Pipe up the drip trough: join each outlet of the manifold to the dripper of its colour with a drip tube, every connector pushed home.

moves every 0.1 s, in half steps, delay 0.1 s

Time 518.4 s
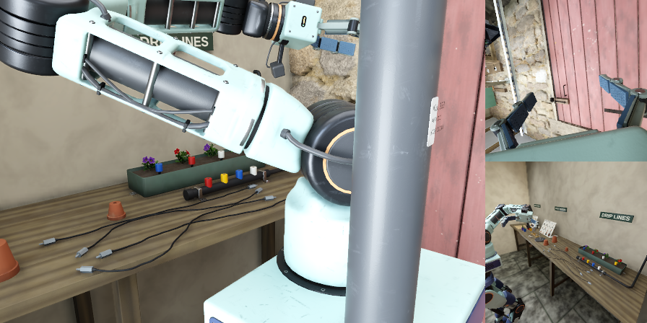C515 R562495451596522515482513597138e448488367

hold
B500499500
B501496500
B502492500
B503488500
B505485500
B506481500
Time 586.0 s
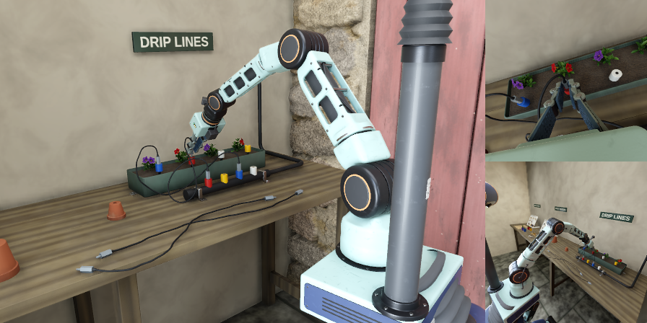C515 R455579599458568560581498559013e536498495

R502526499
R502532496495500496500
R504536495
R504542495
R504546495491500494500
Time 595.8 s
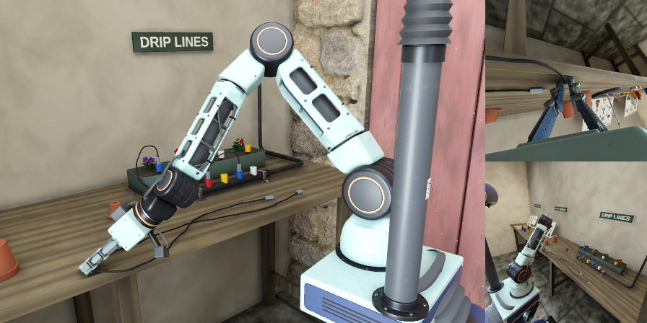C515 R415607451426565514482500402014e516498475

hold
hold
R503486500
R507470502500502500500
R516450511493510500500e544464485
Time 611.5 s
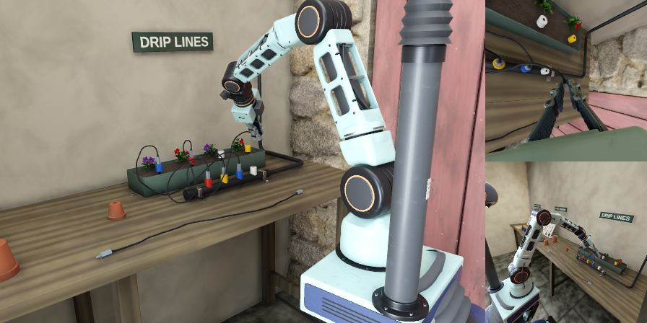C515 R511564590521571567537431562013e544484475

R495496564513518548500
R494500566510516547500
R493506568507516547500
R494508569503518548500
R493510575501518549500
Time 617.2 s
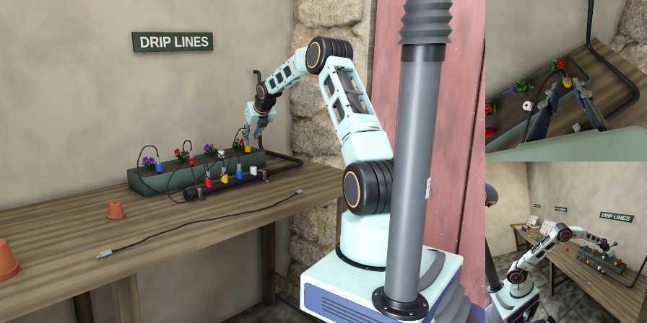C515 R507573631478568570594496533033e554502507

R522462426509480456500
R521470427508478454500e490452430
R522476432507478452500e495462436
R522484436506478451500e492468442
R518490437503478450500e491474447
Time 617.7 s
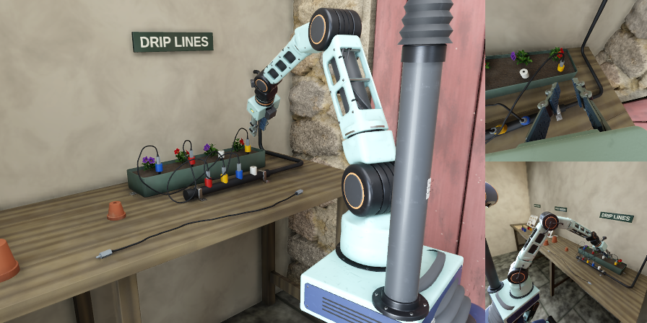C515 R514564612492567574577457548033e552488487

R519492439501478452500
R519496441497478452500
R519498441496478451500
R517502442496478451500
R516504444494478452500
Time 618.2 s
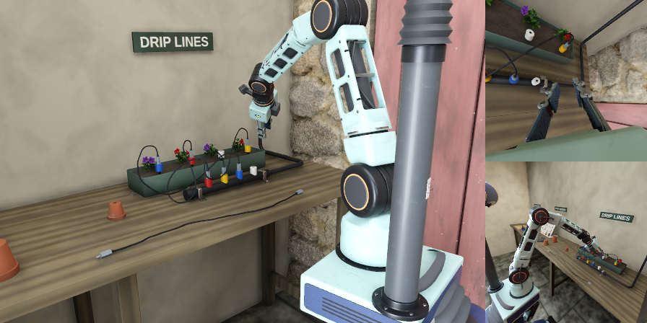C515 R519563595507567574538430560033e552481474

R517506445491480454500
R517510445488480454500
R517514445488478454500
R516518448487478455500
R516522448484480455500
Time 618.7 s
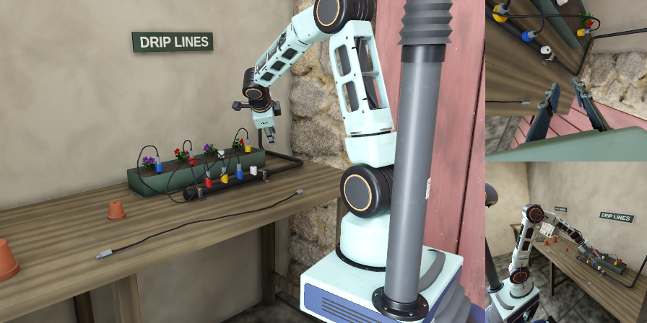C515 R524566580521567571492428569033e552479467

R516526448482480456500
R516532451481480454500
R517538452481480457500
R515546454477480459500
R515548456475480459500
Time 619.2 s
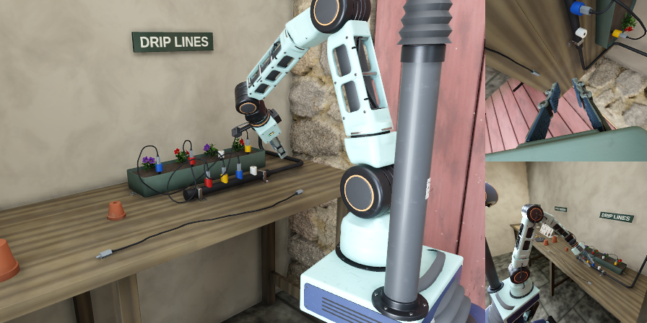C515 R528574566536566566452453574033e551479465

R517558462473480460500
R521566467473480463500
R521570475475482466500
R520566487479486471500
R520558500483490480500
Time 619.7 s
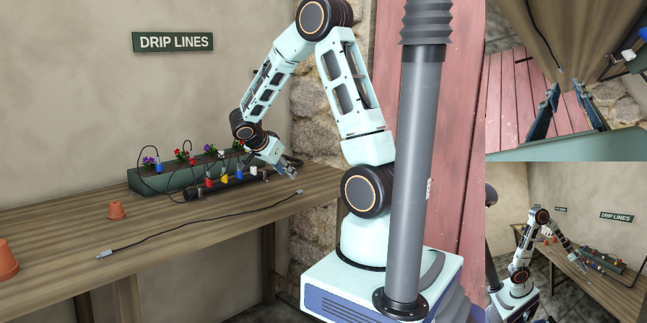C515 R533591557548565558428492569033e544483472

R518542507
R512524506
hold
hold
hold
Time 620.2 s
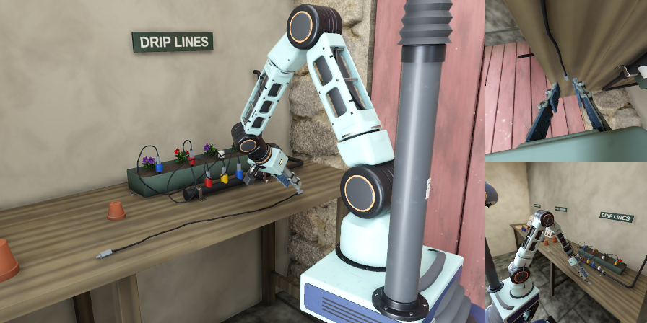C515 R537599558550566556426500567033e540486479

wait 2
R505506506
R510514513
R515522521
R518526524500502500500
R517526522
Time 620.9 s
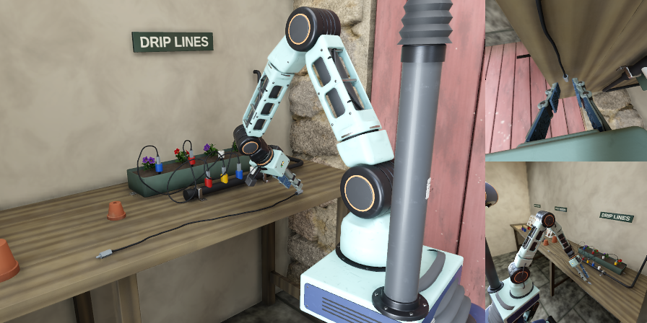C515 R538602561550566556426500567033e539488481

R513520518
R512516513
R510512510
R506506505
hold
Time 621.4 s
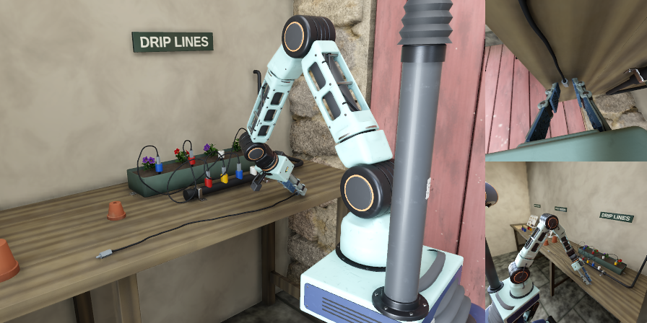C515 R542607566551566556426500568033e538491486

R500500500
R500500500500500500468
hold
R500500500
hold
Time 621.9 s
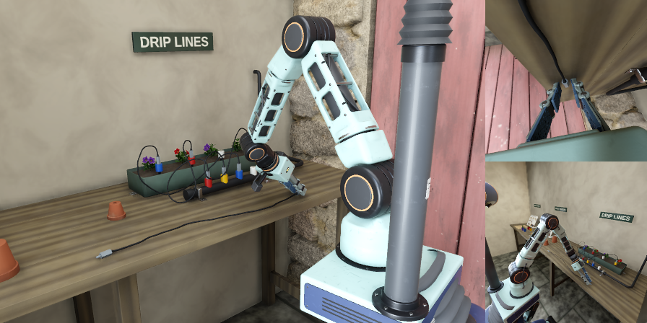C515 R543607566551566556426500568021e538491486

hold
hold
hold
hold
R497488500
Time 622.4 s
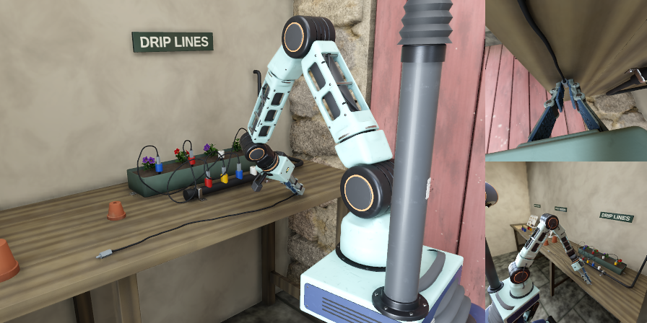C515 R543607566551566556426500568013e538491486

R495474496501500502500
R494460495507504510500
R492450496514510519500
R492446499520516527500
R491448502522518533500
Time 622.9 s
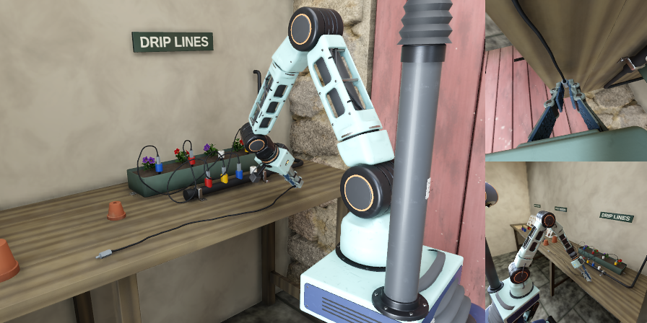C515 R541599565548566558429490570013e542486480

R490450503523520538500
R489454506524520539500
R488460507521520539500
R487462510520522540500
R486466511518522541500
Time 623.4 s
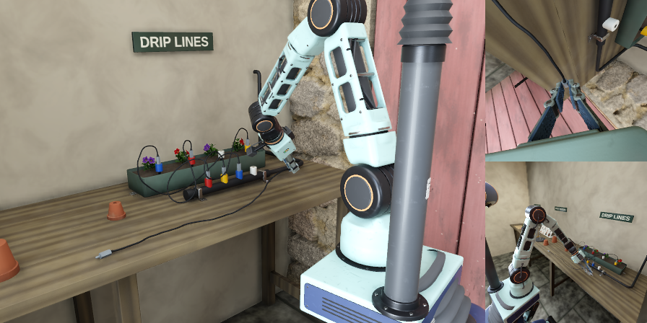C515 R538586566535568564453453575013e550480468

R484468515517520542500
R482472516514520542500
R480474517512520543500
R477478519511522544500
R477482519508522544500
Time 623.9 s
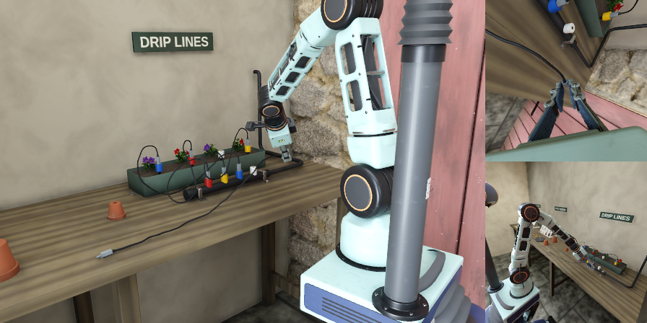C515 R533578570520570569493431572013e556477462

R475486521507522542500
R474490522505522544500
R472494523503524545500
R472496523501524544500
R471498524499522543500
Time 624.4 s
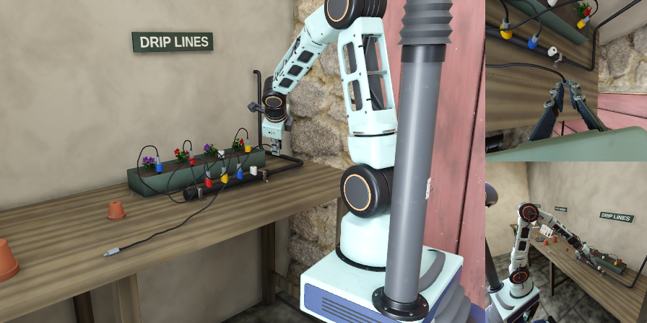C515 R527574576506572569537434565013e557477462

R471502524498522544500
R470506527496524545500
R469508525494524542500
R470512527491524542500
R471516531491524542500
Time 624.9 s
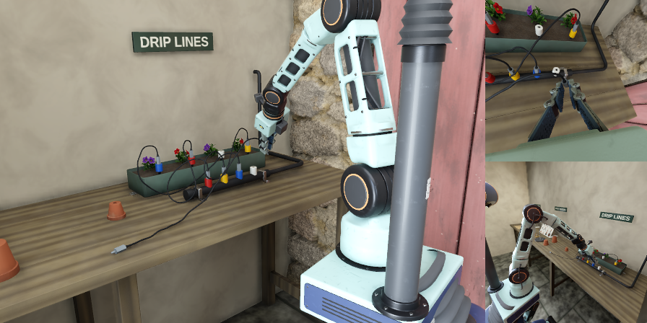C515 R518575583491574567574460554013e556479468

R476522535490524540500
R476524538487522537500
R480526540490518530500
R483526538492514523500
R487522532495508514500
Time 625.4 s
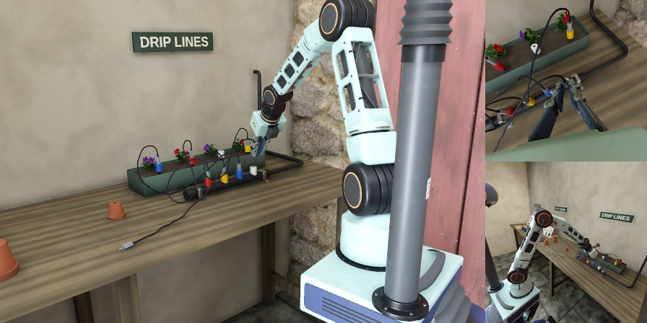C515 R511581593479575562592494538013e557483481

R491514524
R494508512
hold
hold
hold
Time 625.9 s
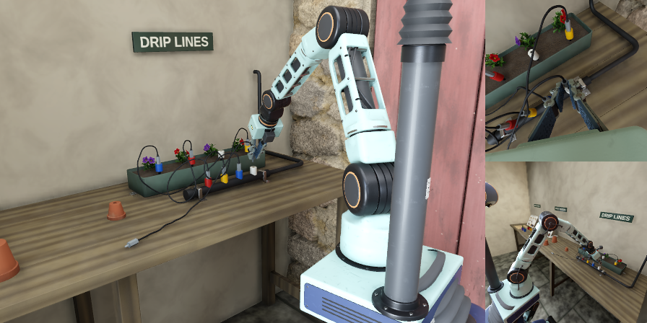C515 R509584598476575561594501535013e557487487

R500500500
hold
hold
R500508500
R501518502
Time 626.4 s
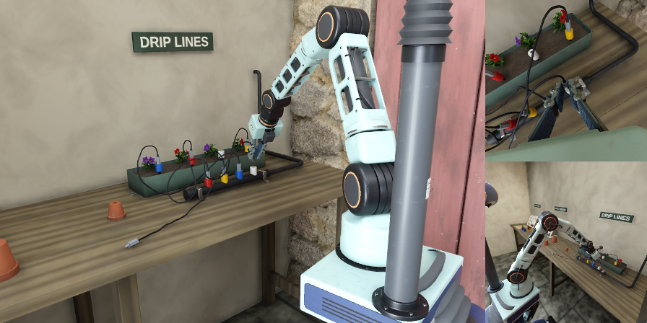C515 R509584598476575561594500535013e557487487

R501518502
R500514500
R502514499
R502518499
R500518500
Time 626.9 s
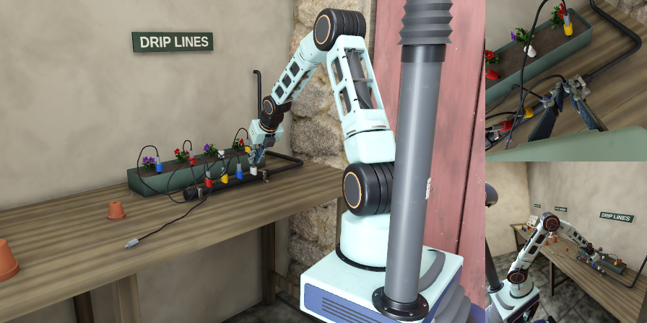C515 R509589598477575561594500535013e556488489

R499518498
R500524497
R502526496496500498500
R501530494493500498500
R502536493
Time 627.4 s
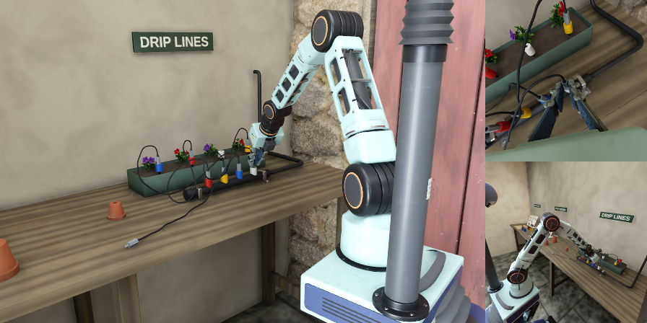C515 R509591598476574563594500535013e554489489

R502538493492500496500
R502532493492500496500
R501534494
R500534497
R500534500
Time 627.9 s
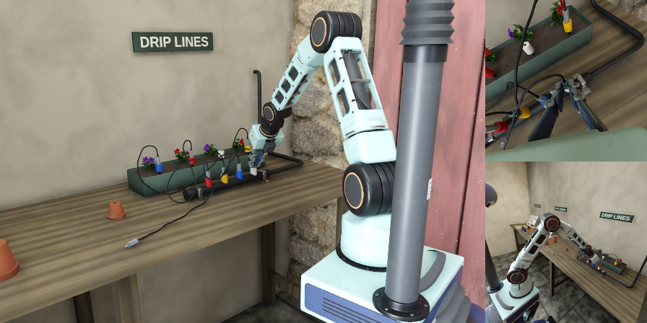C515 R509592598476574563594500535013e553489490

R500532500
R500524500
R500516500493500498500
R500508500496500498500
R500500500497500500500
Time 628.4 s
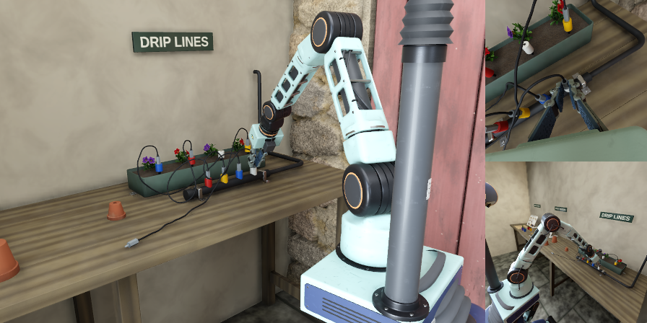C515 R509592598477575562593500536013e554489490

R500496500
R500494500500500500500
hold
hold
R500494500501500502519
hold
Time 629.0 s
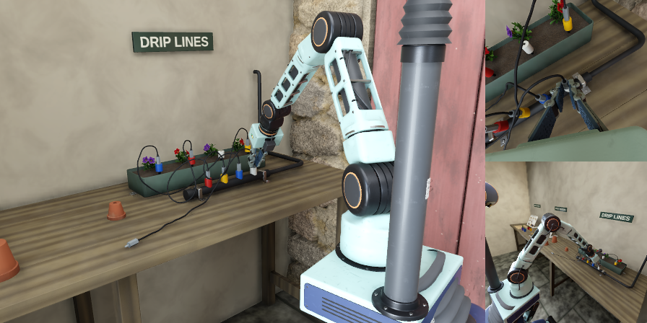C515 R509592598477576561593500536013e555489490

hold
hold
R500500497
R501492492
R502480483
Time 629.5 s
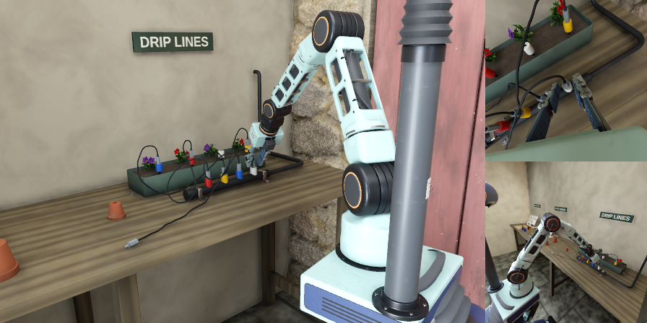C515 R509591598476575561593501536032e555489490

R500464463500502503500
R493452440498502507500
R474446422491502519500
R460452413483502530500
R449464411477502537500
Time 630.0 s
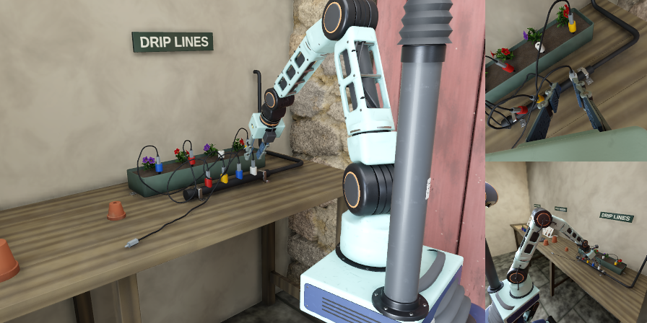C515 R507581585472575560594508534033e560482478

R441474414473504537500
R436482418467504537500e548498491
R437484422465502536500
R441488427462502533500
R442492428459502528500
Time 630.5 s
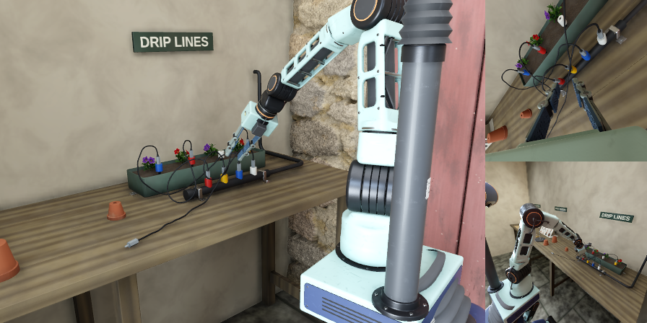C515 R492574562449575542586546523033e573479471

R443496430455504523500
R446498433453504520500
R444500434452502516500
R444504434450502510500
R444506434451502504500
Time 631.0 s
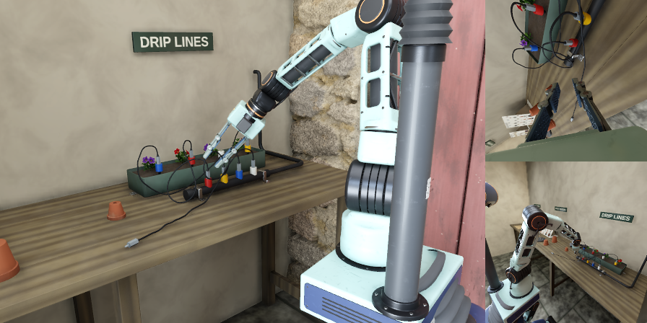C515 R477573542435575512575566496033e576481477

R446508433450502500500
R444510432451504494500
R443514433453504490500e464526549
R440518432455502486500e458532551
R440524432457502482500e446534548
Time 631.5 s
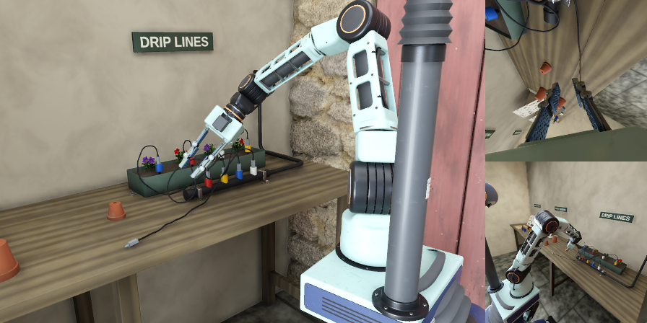C515 R461576524436574479576554464033e568487489

R438530429459504478500e435536543
R436538428461504474500
R438548426467502472500
R440554430471502471500
R449558438477504475500
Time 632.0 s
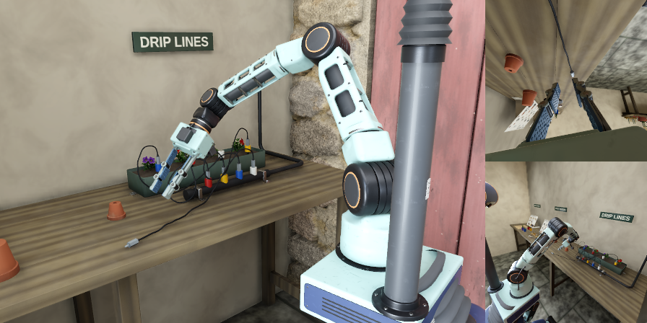C515 R444585504452574452583519447033e548498500

R460556453484502482500
R476540468493502490500
R487526482
R497510492
R499504498
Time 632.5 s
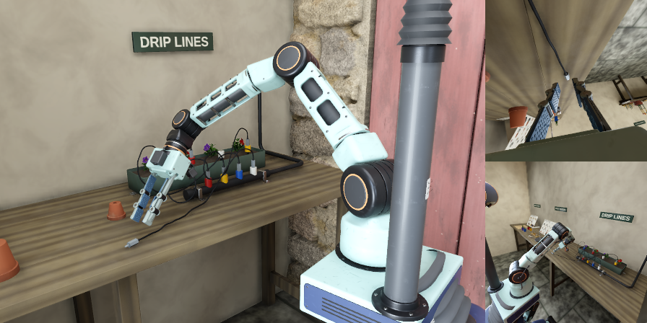C515 R435598492463573443583499445033e534507503

hold
hold
hold
R498506494
R494516489
R491524482
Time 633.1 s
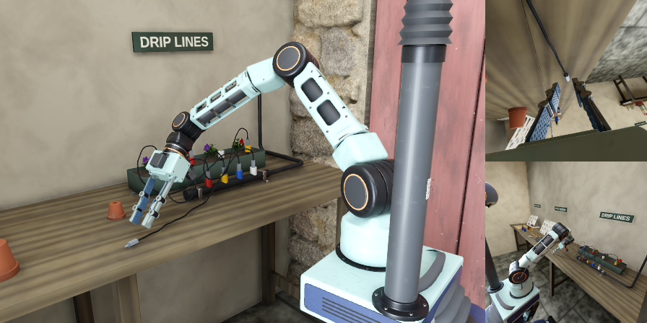C515 R434599491462573443583500444033e534507503

R489530476
R488526477
R490522483
R490518487
R492514489
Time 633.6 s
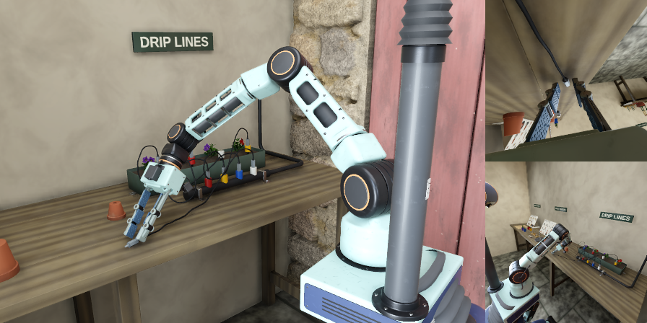C515 R431606486462573443583500444033e530510504

R495508494
hold
hold
R501500502500500500468
hold
hold
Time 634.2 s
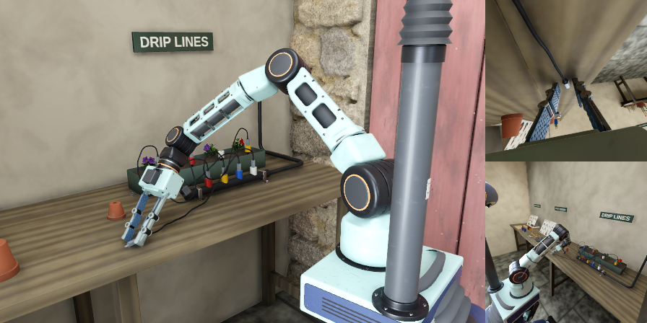C515 R431607485462573443583500444031e529511504

hold
hold
hold
hold
hold
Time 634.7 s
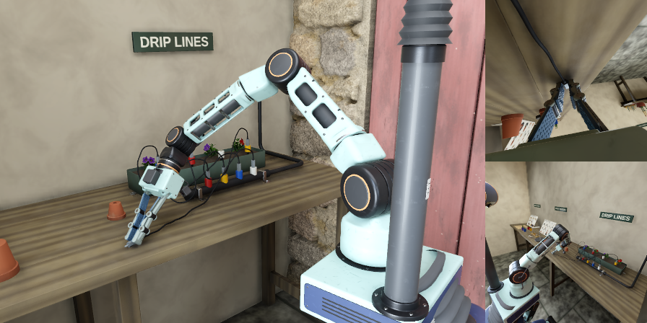C515 R431607485462573443583500444013e529511504

R501486502e510496503
R505470506501500502500
R510444517505500506500
R513424525508500514500
R521406539514500519500
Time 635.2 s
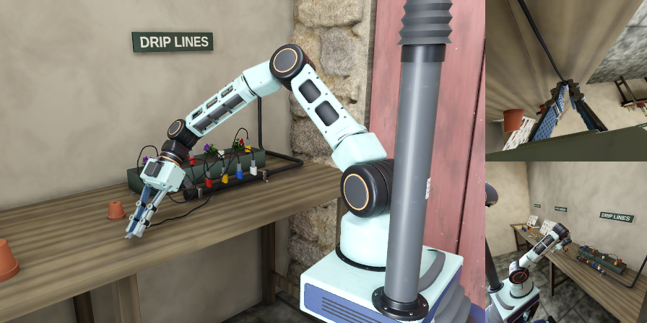C515 R432601486461573445583503444012e533507503

R527398553519498523500
R529400563525498527500
R530408570529500526500
R533418578533500525500
R535428584537498523500
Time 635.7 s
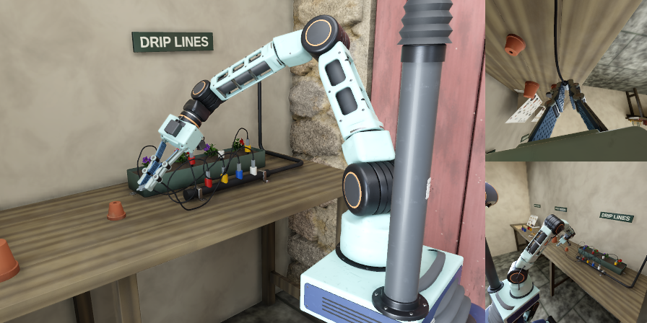C515 R439574501444573460579532448012e551492493

R536438593540498520500e551474467
R536448593543500518500e545480469
R537458597545500514500
R536466595546500508500
R535474598548502504500
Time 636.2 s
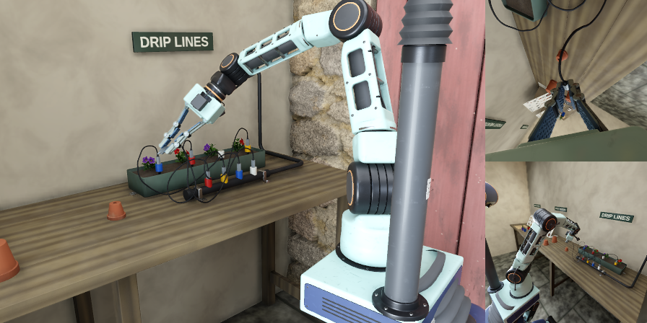C515 R449558526431572488571563469012e564484484

R538478599550502500500
R537484600551502495500
R535490601550502490500
R534496599546502485500
R535498601546502481500
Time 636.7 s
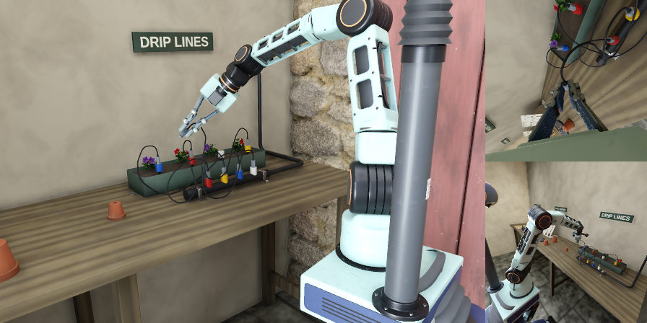C515 R459552554432570521572569500012e566482479

R535502601544502475500
R535504604541502472500
R535508608537502470500
R535512608533504468500
R535516608531504467500e456526538
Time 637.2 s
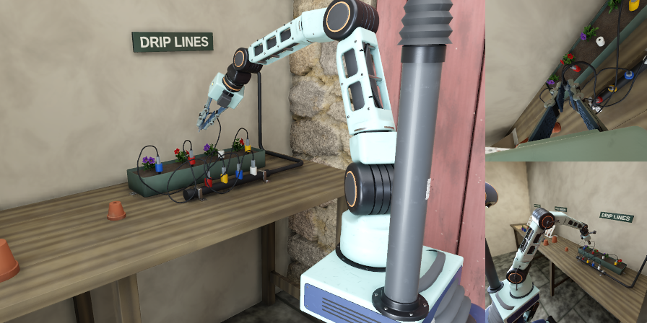C515 R468553583449570550586546524012e559484482

R535524611528502464500e453534547
R534540609523502463500e447542552
R528556599518504467500e444550552
R520570577514504472500
R511574549510502480500
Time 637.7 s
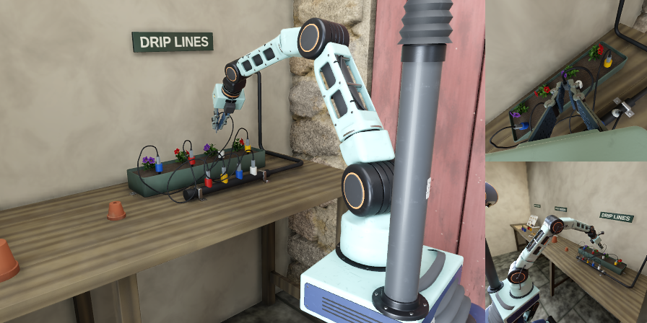C515 R477561612472569567595510529012e546495496

R504556522
R500540510
R500520503
hold
hold
